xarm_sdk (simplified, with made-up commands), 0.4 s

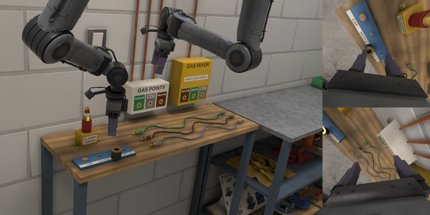R 425 -212 298, 18 6 -98, 87 -47 13, 94. L 308 61 119, 8 -5 -100, 80 -60 9, 50. Base. Camera -637 682 636, 70 -62 -35, -63 -77 11
right.set_servo_cartesian([425.4, -211.6, 298.3, 172.5, -7.5, 62.5])
right.set_gripper_position(850)
left.set_servo_cartesian([308.0, 61.1, 119.3, 174.8, -0.6, 53.3])
left.set_gripper_position(454)
base.move(0.0, 0.0, 0.0)

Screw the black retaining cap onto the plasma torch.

right.set_servo_cartesian([425.8, -211.8, 298.2, 172.5, -7.6, 62.5])
left.set_servo_cartesian([282.9, 56.5, 71.5, 179.5, 0.1, 78.8])
base.move(0.2, -0.2, 0.0)
